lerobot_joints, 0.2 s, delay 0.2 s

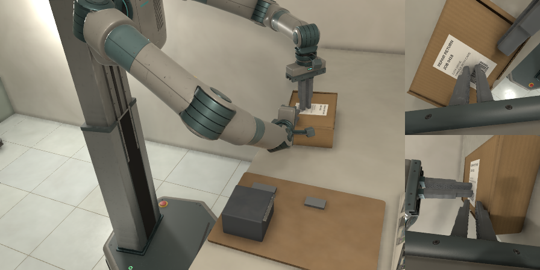R joints 70 31 -119 88 -143 -25 -64, 580 44 93, 12 96 -27, -4 -27 -96, 13. L joints 59 28 -72 95 62 -93 9, 606 123 88, 3 -1 -100, -80 -60 -2, 12. Torso joints 862. Base. Camera 678 -1174 843, -29 78 -55, 96 28 -10
{"right_j1.pos": 69.8, "right_j2.pos": 30.6, "right_j3.pos": -118.6, "right_j4.pos": 87.9, "right_j5.pos": -142.8, "right_j6.pos": -25.4, "right_j7.pos": -63.8, "right_grip.pos": 10, "left_j1.pos": 59.4, "left_j2.pos": 27.6, "left_j3.pos": -72.2, "left_j4.pos": 95.3, "left_j5.pos": 62.1, "left_j6.pos": -93.5, "left_j7.pos": 9.4, "left_grip.pos": 9, "t1.pos": 862.1, "forward.pos": 0.0, "left.pos": 0.0, "turn_left.pos": 0.0}

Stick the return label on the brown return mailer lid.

{"right_j1.pos": 74.6, "right_j2.pos": 33.0, "right_j3.pos": -119.6, "right_j4.pos": 93.5, "right_j5.pos": -142.5, "right_j6.pos": -22.3, "right_j7.pos": -62.3, "right_grip.pos": 13, "left_j1.pos": 61.4, "left_j2.pos": 33.7, "left_j3.pos": -67.7, "left_j4.pos": 101.3, "left_j5.pos": 67.3, "left_j6.pos": -98.6, "left_j7.pos": 15.7, "left_grip.pos": 19, "t1.pos": 861.7, "forward.pos": 0.0, "left.pos": 0.1, "turn_left.pos": 0.0}
